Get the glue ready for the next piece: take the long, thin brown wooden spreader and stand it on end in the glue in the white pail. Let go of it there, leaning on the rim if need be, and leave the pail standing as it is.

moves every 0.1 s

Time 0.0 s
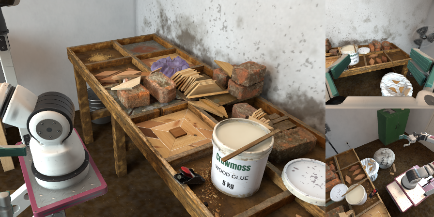C530 R446582347598508519519497402120e346564411

R500499500
R506500505499500501500
R516503513499499503500
R527505522498498505500
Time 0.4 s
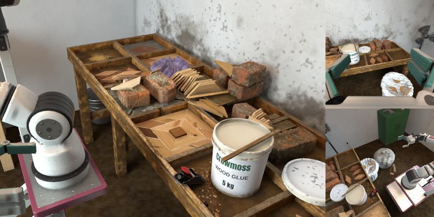C530 R451584351597511520520497402120e346562412

R536507528497498507500
R541509532496497509500
R543510534496497509500e516478501
R541509534496497508500e516481499
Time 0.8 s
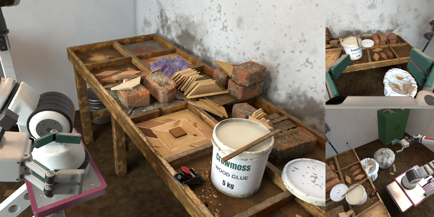C530 R469588365594525523525494403120e353553413

R540509533497497508500e519479496
R542510533497497509500e522477494
R542510533496497509500
R542511534496497508500
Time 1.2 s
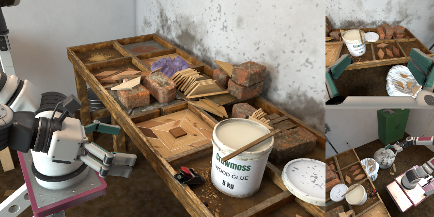C530 R488593379589539526531493405120e363543410

R541511534496497508500
R542511534496496509500
R541511533497496509500
R541512532497496509500e545477487
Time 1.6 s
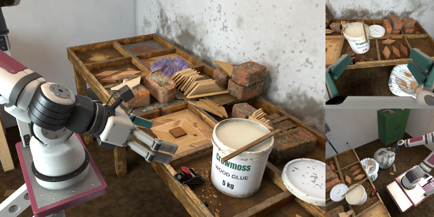C530 R506599394581552528537492408120e379532406

R542513533496496509485
R541513532496496509500
R541514533496496509470
R539515531496496509500
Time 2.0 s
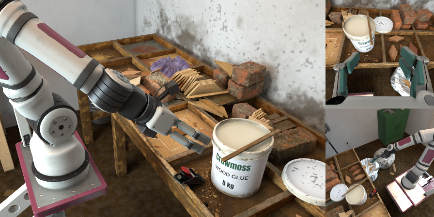C530 R524606409570565530545493411090e405521405

R536515528497496509500
R531513525498496508485e562485537
R520509517498497505500e545490539
R511504508e528495530
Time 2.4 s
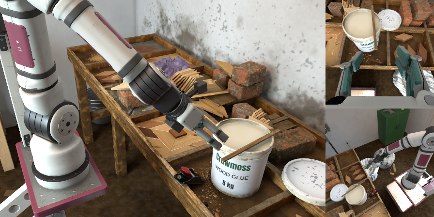C530 R535612418561573530550495413075e430515419

R508501505499499501500e516498514
R507502506499499502500e510501499
R507504506499499503500e507502490
R507504506499499502500e506503484
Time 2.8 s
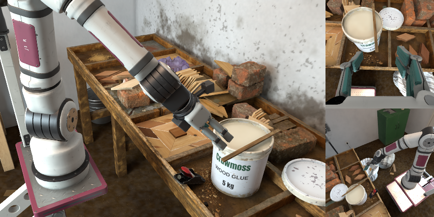C530 R539614420558575530551495414075e435515421

R508504506499499502500
R507504506499499502500
R507504507499498502485
R510507509499498504500e514506482
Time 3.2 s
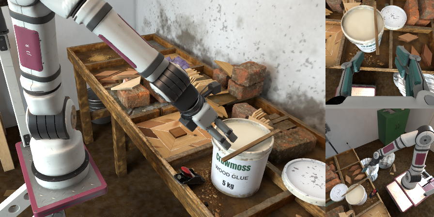C530 R543616423555578531554496416064e438516414

R514514512498497506500e524509478
R517517513498496507500e531510482
R514518512498496507500e531510489
R509519509497497507500e528509494
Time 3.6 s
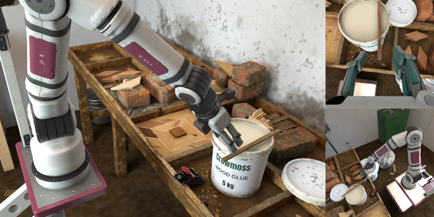C530 R549625428544584531559499419060e451520406

R504513505498498505500e518506498
hold
R499499501
hold
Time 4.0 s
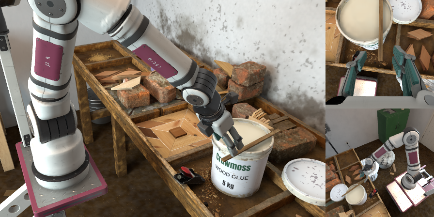C530 R550628429541586531559500420060e455522406

hold
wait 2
R499496500
hold
hold
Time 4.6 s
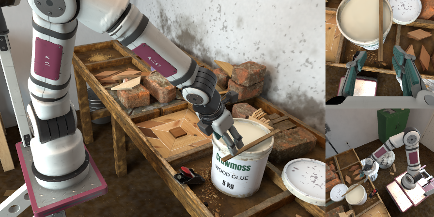C530 R550627429541586531559500420060e455522406

hold
R502510502
R506522504
R508530505500501499500
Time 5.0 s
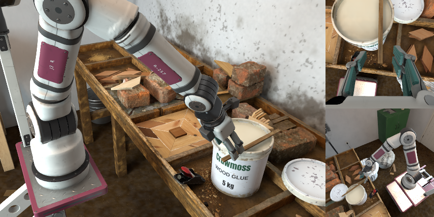C530 R552634430541586531559500420060e459524404

R507533505500501499482
R505527504
R503517502
R500506501
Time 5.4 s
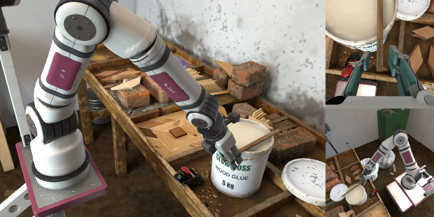C530 R555645432542586531559500419042e469530399

R499500500
hold
R499498500500500500460
R499498500500500500460
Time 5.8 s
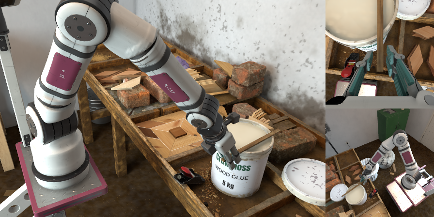C530 R555645432542586530559500419020e469530399

R499498500500500500469
hold
hold
hold
R500492499496497497500
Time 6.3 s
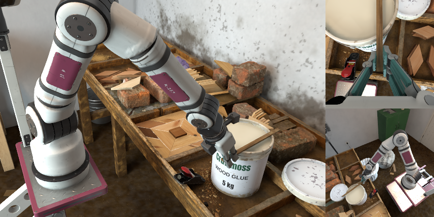C530 R555645432542586530559499419011e469530399

R501486498492493494500
R501481499489491493500
R501479499487490493500
R501478499486490493500
